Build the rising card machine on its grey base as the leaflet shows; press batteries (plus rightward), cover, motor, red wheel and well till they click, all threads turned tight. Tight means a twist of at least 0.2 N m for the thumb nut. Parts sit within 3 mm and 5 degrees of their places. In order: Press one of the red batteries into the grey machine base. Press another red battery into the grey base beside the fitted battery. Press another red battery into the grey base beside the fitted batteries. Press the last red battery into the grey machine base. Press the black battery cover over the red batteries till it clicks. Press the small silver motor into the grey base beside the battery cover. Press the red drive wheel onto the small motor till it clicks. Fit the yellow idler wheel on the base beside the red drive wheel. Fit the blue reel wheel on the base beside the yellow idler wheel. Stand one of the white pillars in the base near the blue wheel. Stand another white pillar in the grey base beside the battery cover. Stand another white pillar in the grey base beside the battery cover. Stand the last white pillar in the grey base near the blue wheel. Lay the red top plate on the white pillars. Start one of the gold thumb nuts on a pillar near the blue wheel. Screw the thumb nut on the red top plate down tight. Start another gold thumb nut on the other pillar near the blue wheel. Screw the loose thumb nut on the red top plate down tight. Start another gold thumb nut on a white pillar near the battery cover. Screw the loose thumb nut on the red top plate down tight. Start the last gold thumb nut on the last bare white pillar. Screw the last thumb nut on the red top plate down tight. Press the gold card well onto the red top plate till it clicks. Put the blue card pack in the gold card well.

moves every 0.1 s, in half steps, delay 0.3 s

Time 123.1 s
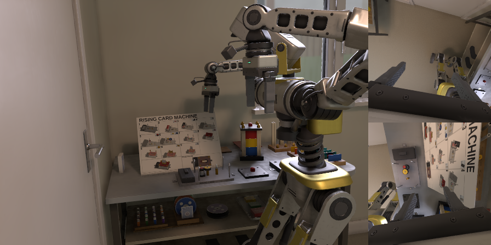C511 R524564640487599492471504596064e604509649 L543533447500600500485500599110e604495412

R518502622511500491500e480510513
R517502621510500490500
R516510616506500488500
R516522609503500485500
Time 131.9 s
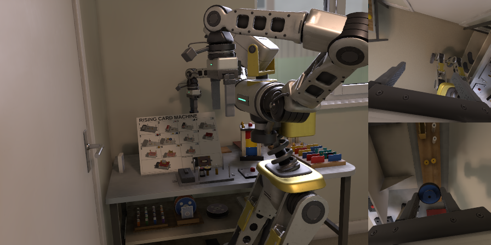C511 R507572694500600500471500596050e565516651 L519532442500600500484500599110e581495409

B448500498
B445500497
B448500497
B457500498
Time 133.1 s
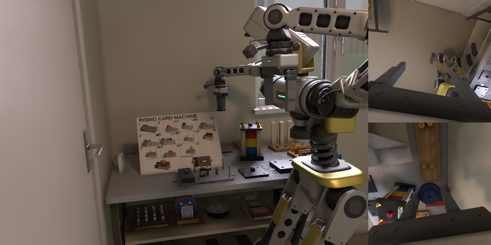C511 R547572701500600500472500596050e604516657 L555533449500600500486500599110e617495414

R495478494505500506500
R488456484508500514500
R467450454509500518500
R445456426505500519500
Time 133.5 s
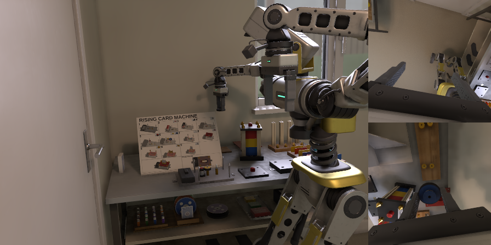C511 R547572701500600500472500596050e604516657 L555533449500600500486500599110e616495414

R434474407498500517500
R429490398493498513500
R434498392490498510500
R442500388489498509500e482512509
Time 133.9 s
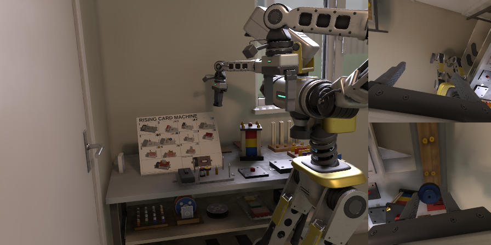C511 R540562692488599506473491596050e610512655 L556532449500600500486500599110e616495414

R451502384488498507500
R461500381488498507500
R476500377486498505500
R486500374487498503500
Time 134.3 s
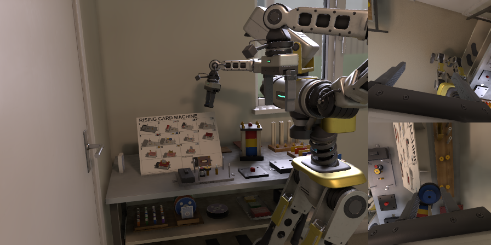C511 R526561668480598500472495596050e608513655 L556532449500600500486500599110e616495414

R499500374488498497500
R509502374490498490500e457518510
R520504376495498481500e431534515
R526512379499498476500
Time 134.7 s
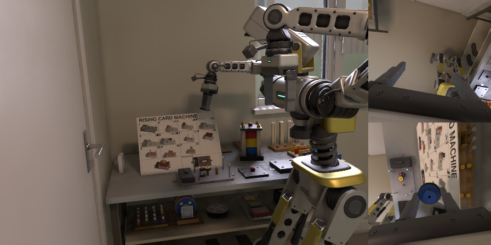C511 R520561641476597491471502596050e604514657 L556533449500600500486500599110e616495414

R525544398504498476500
R523580419511500479500
R518604441512500483500
R511616459511500489500
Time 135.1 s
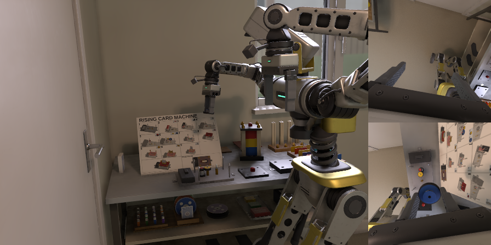C511 R524562614488598487471509595050e589521660 L556532449500600500486500599110e616495414

R508622474509500495500
R505622484506500501500
R504616492504500502500
R502606496502498503500
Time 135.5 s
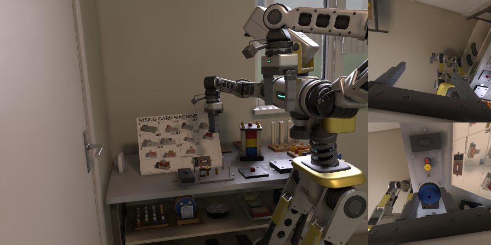C511 R527583600502600496471504596050e571542658 L555532449500600500486500599110e616495414

R502582499
R500554500501500502500
R500526500
R500508500
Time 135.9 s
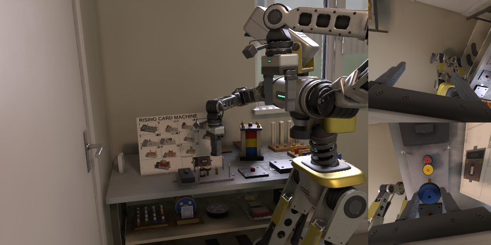C511 R528609597501600499471501596050e570551656 L556532449500600500486500599110e616495414

hold
hold
hold
hold
